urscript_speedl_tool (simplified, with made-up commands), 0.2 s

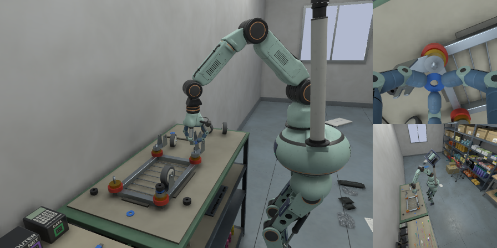R 16 477 1057, 0 100 0, -97 0 -23, 22, tips 0 -20 132, 17 8 132, -17 9 132. Base. Camera 607, -2 34 94, 100 4 0

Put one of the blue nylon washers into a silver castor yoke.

speedl(in_tool([0.001, -0.003, 0.095, -0.03, -0.03, 0.00]), a=5)
rq_move(242)
set_thumb([0.000, 0.000, 0.000])
set_index([0.000, 0.000, 0.000])
set_middle([0.000, 0.000, 0.000])
set_base([0.000, 0.000, 0.00])
